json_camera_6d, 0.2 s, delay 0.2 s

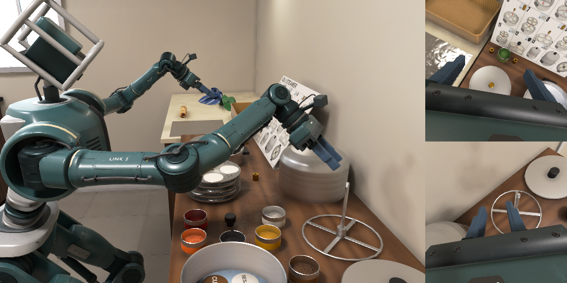R 296 47 810, 68 73 -8, -43 30 -85, 36. L -26 -209 1415, 73 50 46, 34 31 -89, 110. Base. Camera 1315, -2 -94 -34
{"right": {"position": [0.296, 0.047, 0.810], "rotation": [0.597, -0.613, -0.517, -0.427, 0.303, -0.852], "gripper": 0.036}, "left": {"position": [-0.026, -0.209, 1.415], "rotation": [0.588, -0.807, -0.050, 0.345, 0.306, -0.887], "gripper": 0.110}, "base": [0.000, 0.000, 0.000]}

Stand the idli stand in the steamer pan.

{"right": {"position": [0.293, 0.051, 0.803], "rotation": [0.613, -0.640, -0.464, -0.335, 0.321, -0.886], "gripper": 0.036}, "left": {"position": [-0.026, -0.209, 1.415], "rotation": [0.588, -0.807, -0.050, 0.345, 0.306, -0.887], "gripper": 0.110}, "base": [0.000, 0.000, 0.000]}
